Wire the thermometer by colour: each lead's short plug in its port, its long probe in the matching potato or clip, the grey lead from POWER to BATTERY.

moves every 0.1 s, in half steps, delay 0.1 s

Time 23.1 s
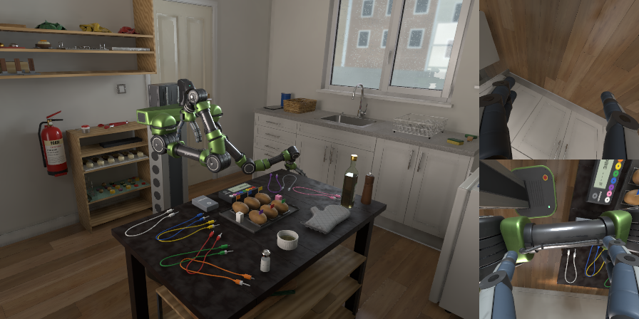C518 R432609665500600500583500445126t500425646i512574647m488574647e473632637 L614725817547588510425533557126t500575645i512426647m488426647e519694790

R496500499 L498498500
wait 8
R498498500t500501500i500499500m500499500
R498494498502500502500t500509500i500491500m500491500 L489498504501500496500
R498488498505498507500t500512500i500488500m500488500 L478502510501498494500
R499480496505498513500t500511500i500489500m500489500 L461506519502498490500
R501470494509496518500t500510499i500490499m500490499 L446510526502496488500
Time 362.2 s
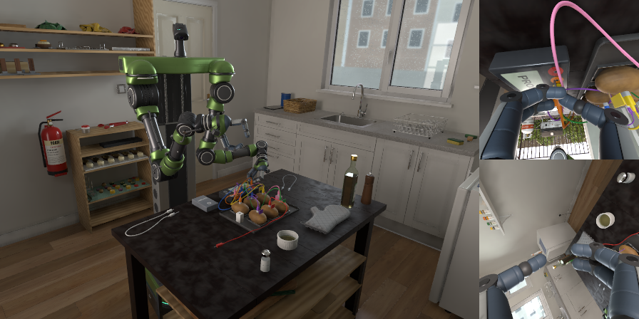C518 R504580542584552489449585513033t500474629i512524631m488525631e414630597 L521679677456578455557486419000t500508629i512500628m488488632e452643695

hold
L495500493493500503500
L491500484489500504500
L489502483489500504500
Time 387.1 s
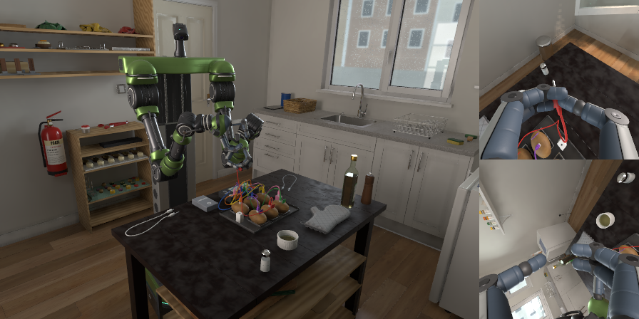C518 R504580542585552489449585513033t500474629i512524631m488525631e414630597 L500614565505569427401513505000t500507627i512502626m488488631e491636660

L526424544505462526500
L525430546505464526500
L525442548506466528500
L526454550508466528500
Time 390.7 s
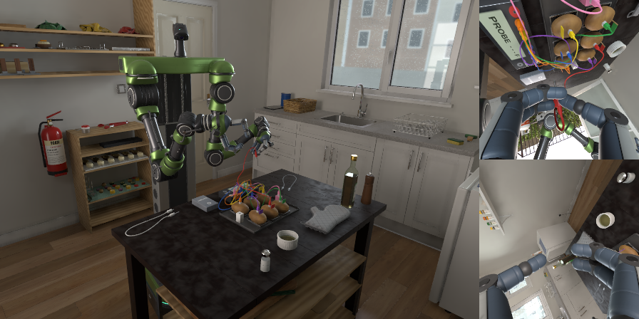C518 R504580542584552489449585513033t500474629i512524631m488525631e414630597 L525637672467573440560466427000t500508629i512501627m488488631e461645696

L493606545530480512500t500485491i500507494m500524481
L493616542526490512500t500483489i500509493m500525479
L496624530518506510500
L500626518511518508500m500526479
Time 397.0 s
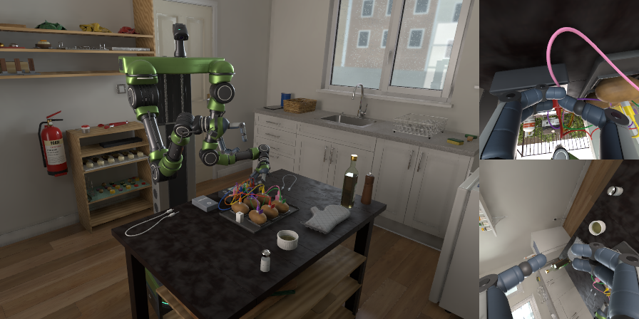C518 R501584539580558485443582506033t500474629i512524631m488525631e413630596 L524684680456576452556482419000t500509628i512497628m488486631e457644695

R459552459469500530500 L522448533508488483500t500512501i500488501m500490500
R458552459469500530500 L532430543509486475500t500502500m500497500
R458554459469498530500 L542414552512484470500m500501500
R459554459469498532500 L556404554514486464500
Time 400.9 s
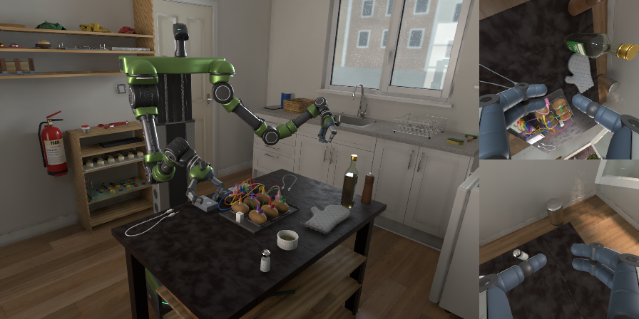C518 R471625506527568432406503466033t500474629i512524631m488525631e405635601 L623616678498593464528466410035t500527629i512475631m488475631e545614707

R496458499e500456502 L496458501e500456498
R496448501e500450498 L496448501e500450498
R496438501e503446495 L496436501e504444499
R498438502e503446495 L498434502e504444499
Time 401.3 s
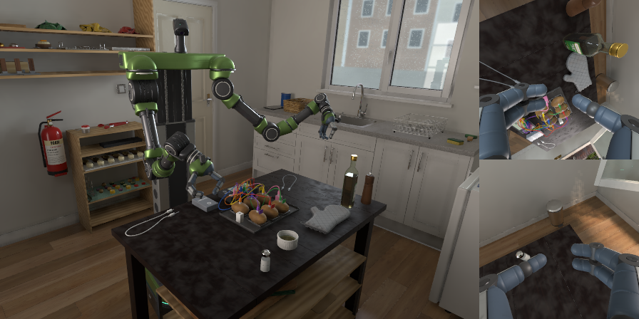C518 R471618506527568432406503466033t500474629i512524631m488525631e404629601 L623610678498593464528466410035t500527629i512475631m488475631e545608707

R498442500e503446496 L498440502e504446499
R498448500e502448498 L496446501e500448498
R496448499e500448498 L496448499e500448498
R496446501e500448498 L496446499e500448498
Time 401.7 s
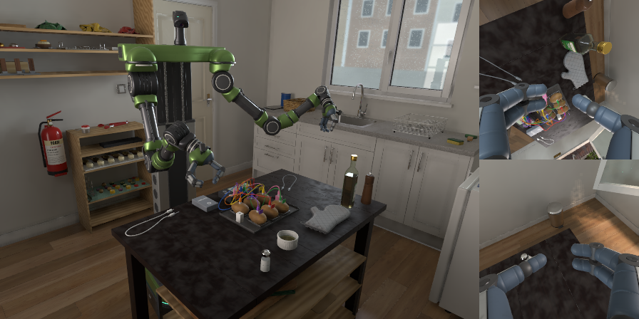C518 R471607506527568432406503466033t500474629i512524631m488525631e405617600 L623598678498593465528466410035t500527629i512475631m488475631e546596707

R496448501e500448500 L496448499e500448498
R498448502e500448500 L496446501e500448498
R498448502e502448500 L498446502e502446498
R498448502e500448500 L498446502e500448498
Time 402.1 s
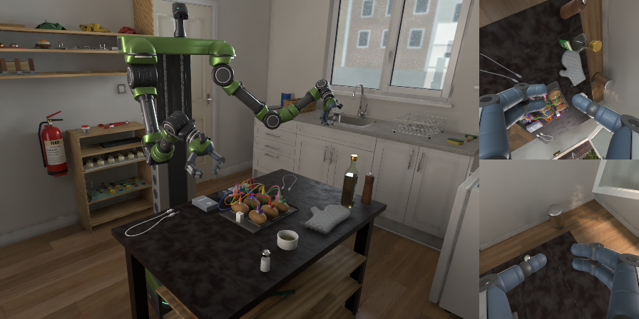C518 R471599506527568432406503466033t500474629i512524631m488525631e405611601 L623590677498593465528466410035t500527629i512475631m488475631e546589707

R496448499e500448500 L498446502e500448498
R496448499e500448500 L496446501e500448498
R496448499e500448500 L496446501e500448498
R496446501e502448498 L496446501e500448498
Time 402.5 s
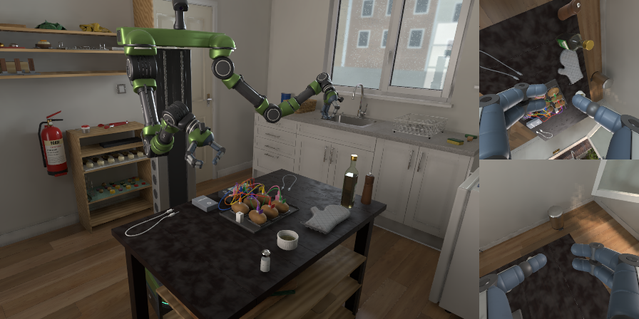C518 R471590506527568432406503466033t500474629i512524631m488525631e405602601 L623581678498593464528466410035t500527629i512475631m488475631e546580707

R498446502e502448498 L496446499e502448498
R498448502e502448498 L496448499e500448498
R498448502e502448500 L496446499e500448498
R496448501e500448500 L498446502e500448498
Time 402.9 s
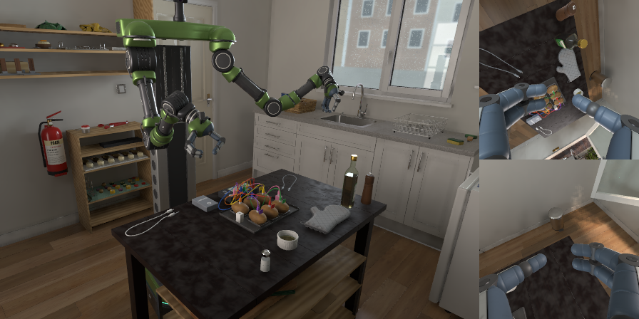C518 R471580506527568432406503466033t500474629i512524631m488525631e405590600 L623571677498593464528466410035t500527629i512475631m488475631e546569707

R496452501e500450502 L498450502e500450498
R496462501e497452505 L496460501e496454499
R496476499e499466504 L496474501e496468499
hold
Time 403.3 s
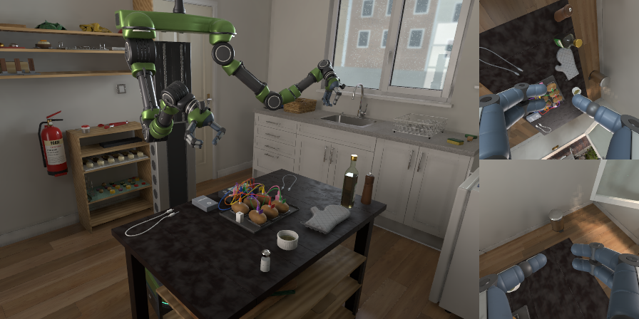C518 R471573506527568432406503466033t500474629i512524631m488525631e405584601 L623564678498593464528466410035t500527629i512475631m488475631e546562707

hold
R498496502
hold
hold
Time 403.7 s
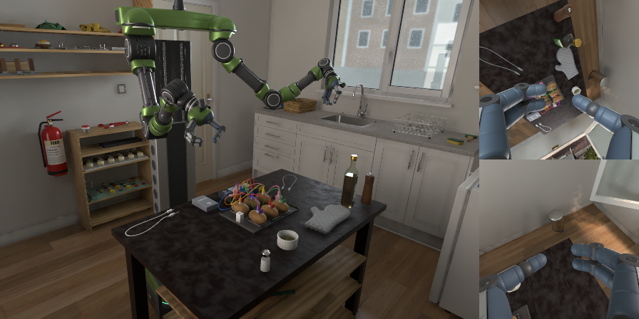C518 R471572506527568432406503466033t500474629i512524631m488525631e404582601 L623563678498593464528466410035t500527629i512475631m488475631e545561707

hold
R489510506495496505500
R482526509489492512500
R472544515483486521500
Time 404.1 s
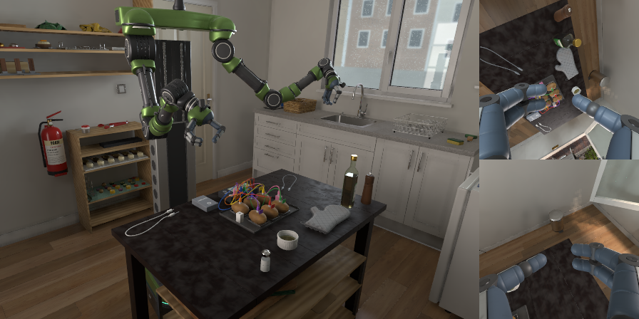C518 R470573507526567431407499464033t500474629i512524631m488525631e403583603 L623562678498593464528466410035t500527629i512475631m488475631e545561707

R467554520478482526500
R464562525477478530500
R462564527479476530500
R464564527481474531500
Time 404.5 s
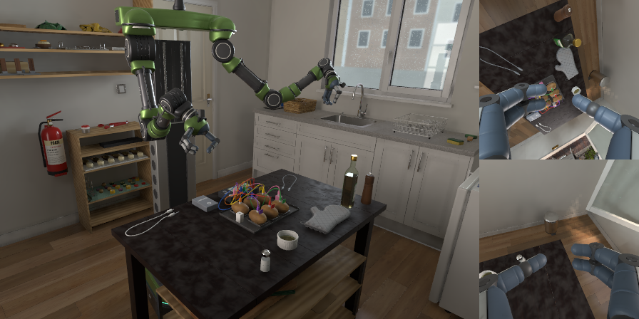C518 R466582510524562426412481456033t500474629i512524631m488525631e400586609 L623562678498593464528466410035t500527629i512475631m488475631e545561707

R463566529481474531500
R465566532483474531500
R464568534483472531500
R466566536485470532500
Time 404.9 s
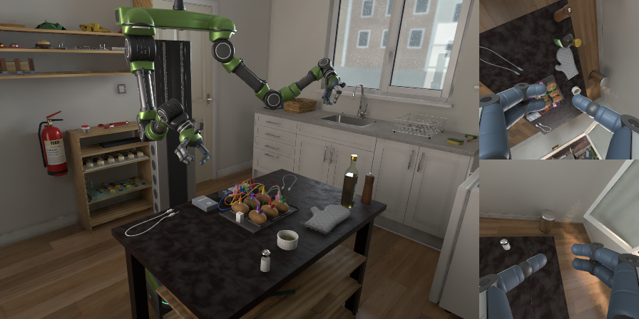C518 R460594515525558423426460446033t500474629i512524631m488525631e395589617 L623562678498593464528466410035t500527629i512475631m488475631e545561707

R465568540488470530500
R465568542490468529500
R464568544490468529500
R466568544492466527500
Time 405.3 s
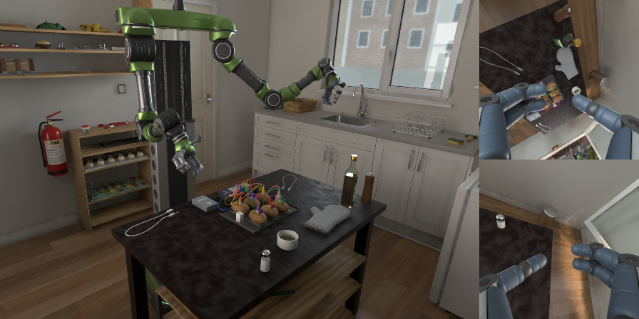C518 R454606522529557423446444438033t500474629i512524631m488525631e391591625 L623562678498593464528466410035t500527629i512475631m488475631e545561707

R466570546492466527500
R466570548494464527500
R467570550497464526500
R466570554497462524500
